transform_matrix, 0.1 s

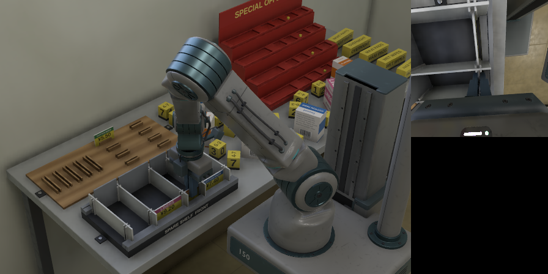R 117 -305 48, -1 0 -100, 1 100 0, 3. Base. Camera 965 611 1115, -57 -58 -58, -72 70 0
matrix: -1.000 0.014 -0.012 0.117 0.014 1.000 0.002 -0.305 0.012 0.001 -1.000 0.048; gripper: 0.003
base: 0.000 0.000 0.000

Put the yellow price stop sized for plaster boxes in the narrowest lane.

matrix: -1.000 0.013 -0.011 0.117 0.013 1.000 0.001 -0.305 0.011 0.001 -1.000 0.044; gripper: 0.000
